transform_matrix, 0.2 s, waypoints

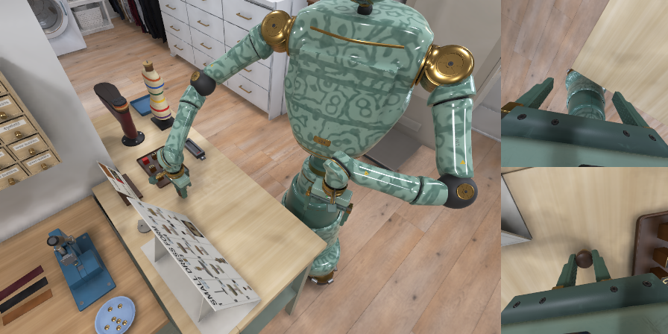R 430 -438 827, 0 0 -100, -25 -97 0, 28. L 328 101 960, 6 0 -100, 2 -100 0, 110. Base. Camera 874 151 1722, -58 -35 -74, -51 86 0
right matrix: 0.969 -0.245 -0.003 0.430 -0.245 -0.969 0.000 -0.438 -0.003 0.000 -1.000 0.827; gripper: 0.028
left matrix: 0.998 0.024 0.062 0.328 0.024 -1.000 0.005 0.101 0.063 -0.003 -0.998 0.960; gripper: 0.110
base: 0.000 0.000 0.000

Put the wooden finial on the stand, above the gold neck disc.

right matrix: 0.979 -0.204 -0.002 0.430 -0.204 -0.979 0.000 -0.435 -0.002 0.000 -1.000 0.856; gripper: 0.000
left matrix: 0.998 0.024 0.063 0.328 0.024 -1.000 0.004 0.101 0.063 -0.003 -0.998 0.960
